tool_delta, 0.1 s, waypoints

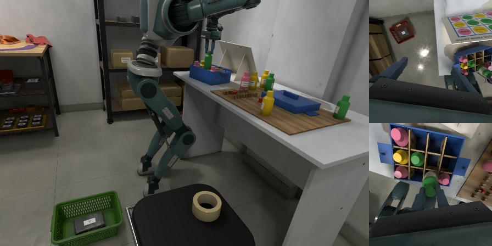R 163 183 1413, -1 100 1, 85 1 -52, 25. L 202 11 1810, 1 100 0, 9 0 -100, 110. Base. Camera 1119, 3 43 90, 100 -7 0

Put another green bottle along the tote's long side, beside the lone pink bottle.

R500500535500500501490 L500500500 B500500500
